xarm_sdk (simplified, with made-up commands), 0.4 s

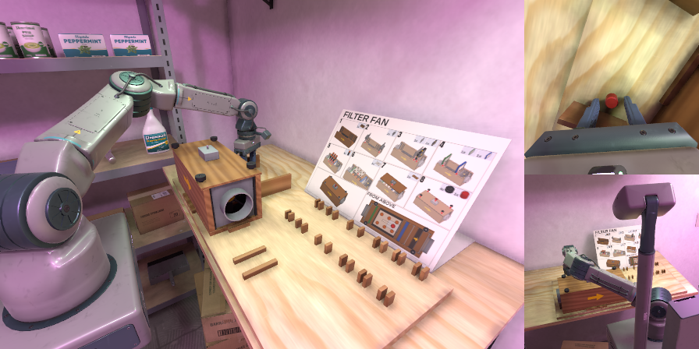R 607 304 43, 0 0 -100, -88 -47 0, 44. Base. Camera 210 -458 416, 46 78 -42, 85 -53 -4
arm.set_servo_cartesian([607.0, 304.1, 43.4, -179.9, 0.0, -62.1])
arm.set_gripper_position(342)
base.move(0.0, 0.0, 0.0)

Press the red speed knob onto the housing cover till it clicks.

arm.set_servo_cartesian([607.0, 304.3, 35.2, -179.9, 0.0, -62.1])
base.move(-0.1, 0.0, 0.0)
